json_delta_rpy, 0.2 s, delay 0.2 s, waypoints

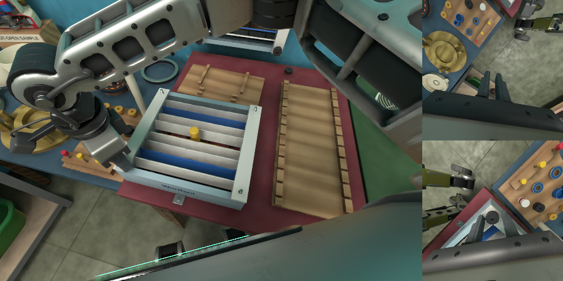R 328 129 86, 0 0 -100, 86 51 0, 37. L 340 349 277, 0 0 -100, -100 0 0, 13. Base. Head -13 57. Camera 108 -16 442, 52 -12 -84, -23 -97 0

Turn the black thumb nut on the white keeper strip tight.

{"right": {"position": {"x": -0.5, "y": 0.6, "z": -0.2}, "rotation": {"roll": 0.0, "pitch": 0.0, "yaw": 50.5}}, "left": {"position": {"x": 0.1, "y": 0.0, "z": -0.2}, "rotation": {"roll": -0.2, "pitch": 0.7, "yaw": -0.1}}, "base": {"forward": 0.0, "left": -0.1, "turn_left": 0.0}}
